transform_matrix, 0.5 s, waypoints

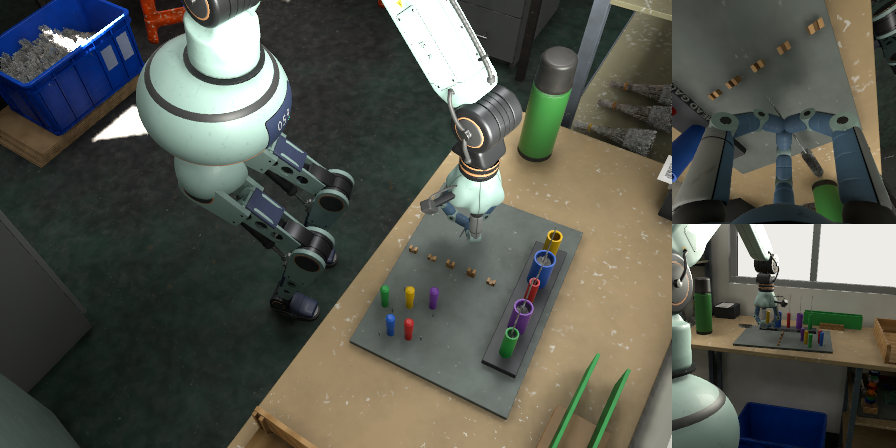R 483 -257 52, 1 -1 -100, -28 96 -1, 0, tips 0 -8 132, 7 4 132, -7 4 132. Base. Camera 498 -890 905, -23 55 -80, 96 28 -8
matrix: -0.961 -0.275 0.005 0.483 -0.275 0.961 -0.008 -0.257 -0.003 -0.009 -1.000 0.052; gripper: 0.000; thumb: 0.000 -0.008 0.132; index: 0.007 0.004 0.132; middle: -0.007 0.004 0.132
base: 0.000 0.000 0.000

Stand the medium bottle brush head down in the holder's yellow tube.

matrix: -0.858 -0.504 0.096 0.527 -0.487 0.741 -0.463 -0.275 0.162 -0.444 -0.881 0.113; thumb: 0.000 -0.005 0.130; index: 0.003 0.002 0.129; middle: -0.003 0.001 0.129
